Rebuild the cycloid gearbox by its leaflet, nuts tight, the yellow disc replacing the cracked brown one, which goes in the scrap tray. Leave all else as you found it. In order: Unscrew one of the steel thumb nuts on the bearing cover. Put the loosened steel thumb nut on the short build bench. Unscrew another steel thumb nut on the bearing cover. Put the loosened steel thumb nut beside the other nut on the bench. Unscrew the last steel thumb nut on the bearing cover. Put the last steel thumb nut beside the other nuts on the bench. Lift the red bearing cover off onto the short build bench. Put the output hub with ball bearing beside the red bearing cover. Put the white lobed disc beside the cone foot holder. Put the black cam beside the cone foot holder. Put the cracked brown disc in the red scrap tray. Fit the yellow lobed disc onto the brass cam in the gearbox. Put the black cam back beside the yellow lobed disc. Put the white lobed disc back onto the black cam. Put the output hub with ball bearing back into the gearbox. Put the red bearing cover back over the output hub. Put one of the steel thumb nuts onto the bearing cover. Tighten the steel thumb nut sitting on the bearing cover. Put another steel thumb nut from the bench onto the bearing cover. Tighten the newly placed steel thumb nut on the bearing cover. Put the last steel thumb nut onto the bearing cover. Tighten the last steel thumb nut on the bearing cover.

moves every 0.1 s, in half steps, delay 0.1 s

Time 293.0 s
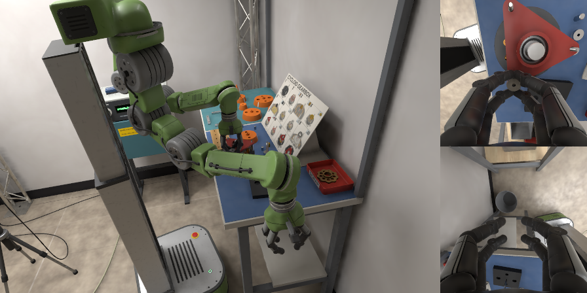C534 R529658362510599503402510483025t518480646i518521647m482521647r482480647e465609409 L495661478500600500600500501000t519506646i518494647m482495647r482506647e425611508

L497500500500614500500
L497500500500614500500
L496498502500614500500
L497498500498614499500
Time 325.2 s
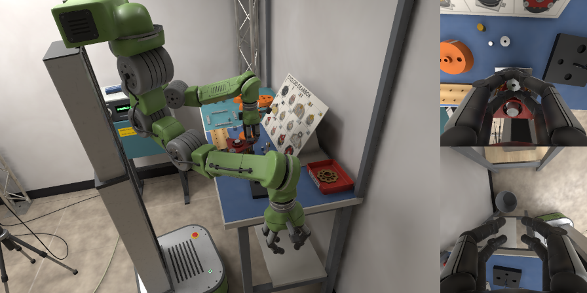C534 R529658362510599503402510483025t518480646i518521647m482521647r482480647e465610409 L516661496500600500497500400000t519504646i518496646m482498645r482505647e441607510

Re501502498 L497498500500606500500m500511495e499476502
L497498500500568500500
hold
Lt500494497i500511495m500509496r500488495
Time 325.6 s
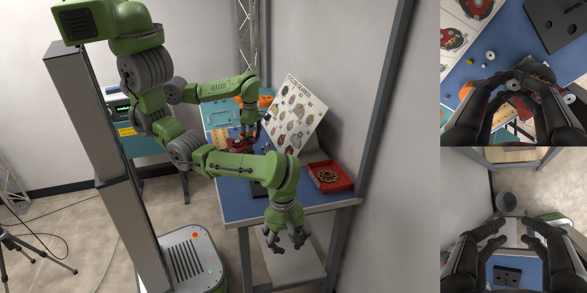C534 R529658362510600503402510483025t518480646i518521647m482521647r482480647e465610409 L516661496500600501440500420000t519504646i518496646m482498645r482505647e440603510

Lt500495498i500509496m500507497r500490496
hold
Lt499499499i500505497m500503498r500495497
L497500500500488500500t499506500i500496499m500494500r500504499
L497500500500450500500t499510501i500490501m500489501r500510500
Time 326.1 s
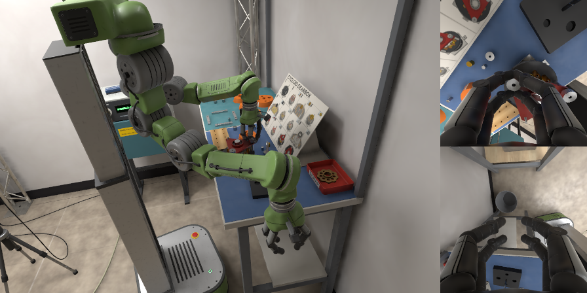C534 R529658362510599503402510483025t518480646i518521647m482521647r482480647e465610409 L516661496500600501441500420000t519504646i518496646m482497646r482504646e440604510

L497498500498410499500t500511501i500488501m500487501r500512501
L499498502498388499500t500508501i500489501m500489501r500511501
L497498503500384500500t500503500i500495500m500495500r500504500
L497498503500384500500t500500499i500499500m500499500
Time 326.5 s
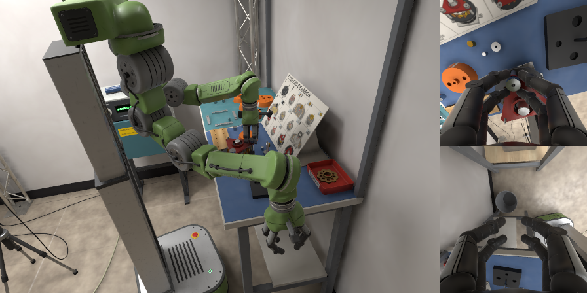C534 R529658362510599503402510483025t518480646i518521647m482521647r482480647e465610409 L516661496500600500491500400014t518515647i518485647m482485646r482515647e441606510

L497500500500384500500t500499500i500501500m500501500r500499500
L497500500500384500500
L497498500500384500500i500501500
L497498500500386500500
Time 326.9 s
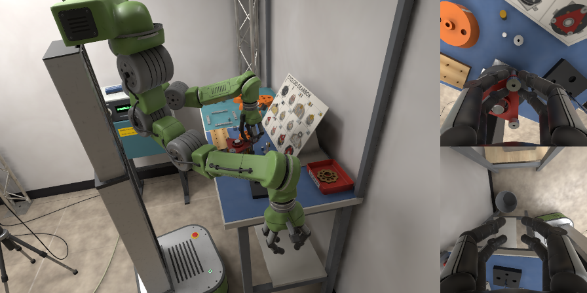C534 R529658362510599503402510483025t518480646i518521647m482521647r482480647e465610409 L516661496500600500577500436015t518515647i518484646m482484646r482516647e441611510

L499498502500386500500
L499498502500384500500
L496500502500384500500
L497500500500384500500
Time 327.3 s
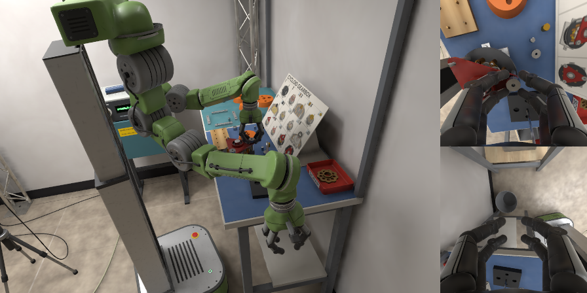C534 R529658362510599503402510483025t518480646i518521647m482521647r482480647e465610409 L516661496500600500600500505014t518515647i518485646m482485646r482515647e442613510

L497500500500384500500
L497498500500386500500
L497498500500386500500
L499498502500384500500
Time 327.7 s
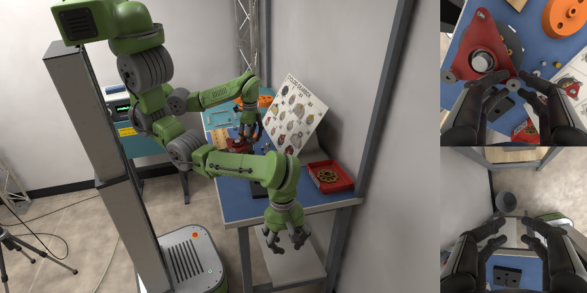C534 R529658362510599503402510483025t518480646i518521647m482521647r482480647e465610409 L516661496500600500554500584014t518515647i518485646m482485646r482515647e442617510

L499498502500384500500
L496500502500384500500
L497500500500384500500
L497498500500384500500
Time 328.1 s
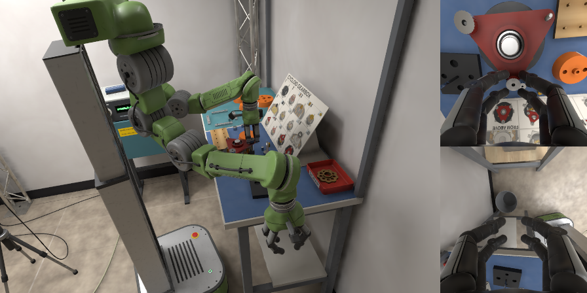C534 R529658362510599503402510483025t518480646i518521647m482521647r482480647e465610409 L516661496500600500472500596014t518515647i518485646m482485646r482515647e443620510

L497498500498384499500
L499498502498384499500
L497498503500384500500
L496498502500384500500
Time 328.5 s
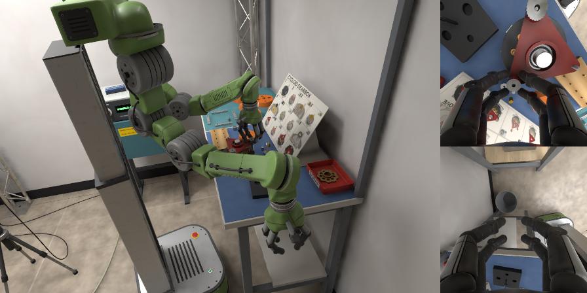C534 R529658362510599503402510483025t518480646i518521647m482521647r482480647e465610409 L516661496500600500409500542014t518515647i518485646m482485646r482515647e444623510

L497500500500386500500
L497498500500386500500
L499498502500392500500
L497498500500432500500
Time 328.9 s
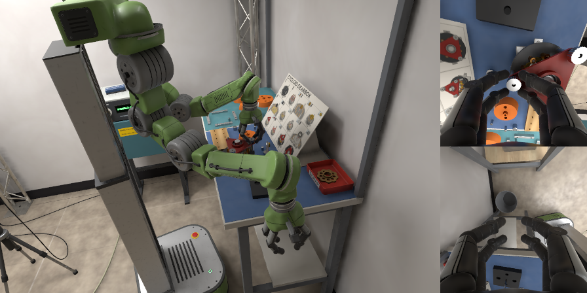C534 R529658362510599503402510483025t518480646i518521647m482521647r482480647e465610409 L516661496500600500405500469014t518515647i518485646m482485646r482515647e445624510

L497498500500474500500
hold
hold
L496498502500504500500t500497500i500502500m500502500r500497500
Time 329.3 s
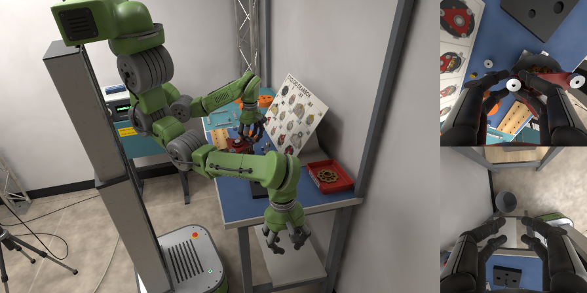C534 R529658362510599503402510483025t518480646i518521647m482521647r482480647e465610409 L516661496500600500419500442014t518515647i518485646m482485646r482515647e445624510

L496498502500506500500t500494500i500505500m500504500r500495500
L499498502498506499500m500504500r500495500
L499498502498506499500t500494500i500505500m500505500r500495500
L497498500500506500500t500494500i500505500m500505500r500495500
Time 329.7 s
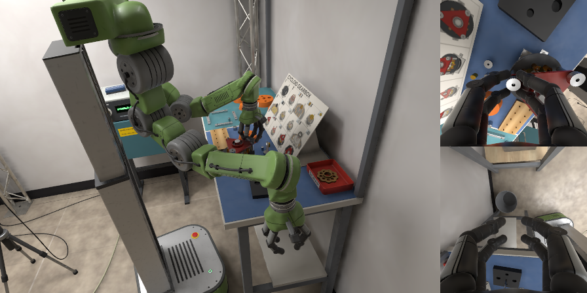C534 R529658362510599503402510483025t518480646i518521647m482521647r482480647e465610409 L516661496500600500417500444006t518510647i518488647m482488646r482512647e445624510

L496500502501506498500i500505500m500505500r500495500
L497500500501506498500i500505500m500505500r500495500
L497498500500512500500t500497499i500503499m500502499r500497499
L497498503500548500500t500493497i500508496m500507497r500492496
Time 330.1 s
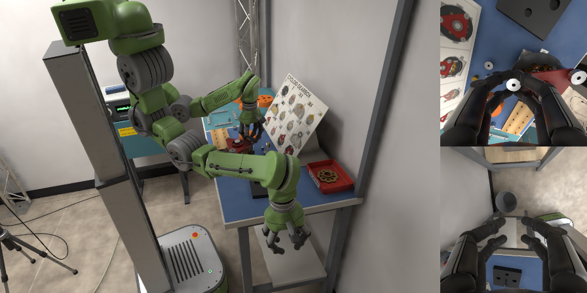C534 R529658362510599503402510483025t518480646i518521647m482521647r482480647e465610409 L516661496500600500414500449000t518506647i518492647m482493647r482507648e445624510

L497500503500590500500t500491496i500511495m500510496r500489495
L497500500500612500500i500512495m500510496r500489495
L497498500500614500500t500493496i500511495m500510495r500488494
L496498502500614500500i500512494m500511494r500487494
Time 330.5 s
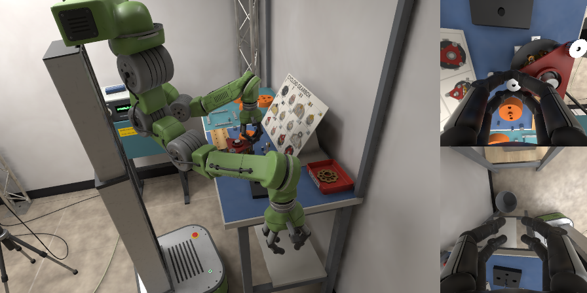C534 R529658362510599503402510483025t518480646i518521647m482521647r482480647e465610409 L516661496500600500401500511000t519503646i518494646m482494646r482506647e444623510

L497498500500614500500t499492496i500513494m500512494r500486494
L499498502500614500500
L497498500500614500500
L497498500500614500500
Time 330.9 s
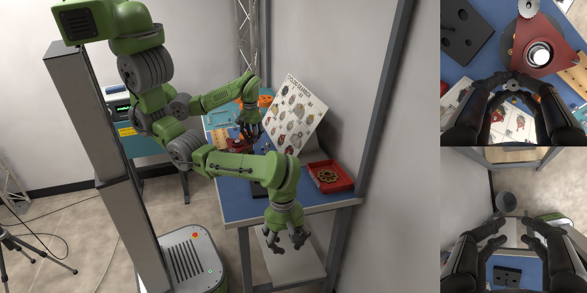C534 R529658362510599503402510483025t518480646i518521647m482521647r482480647e465610409 L516661496500600500434500575000t519502646i518494646m482494646r482506647e444622510

L497498500500616500500
L497498503500616500500
L497498500500614500500
L497498500500614500500
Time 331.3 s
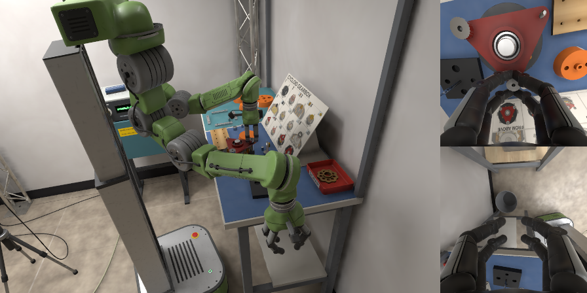C534 R529658362510599503402510483025t518480646i518521647m482521647r482480647e465610409 L516661496500600500522500597000t519502646i518494647m482494646r482505647e443618510

L497500500500616500500r500487493
L497500500500614500500
L496498502500614500500
L496498502500614500500
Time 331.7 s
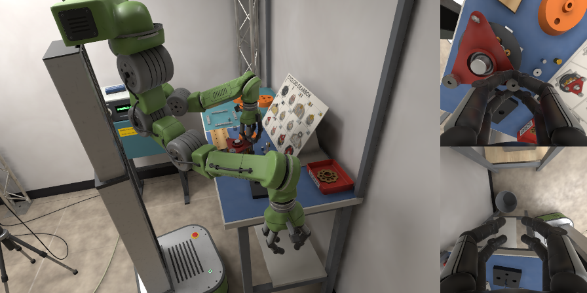C534 R529658362510599503402510483025t518480646i518521647m482521647r482480647e465610409 L516661496499600500588500548000t519502646i518495646m482494646r482506646e442616510

L497500500498614499500
L497500500498614499500
L496498502500614500500
L496498502500616500500
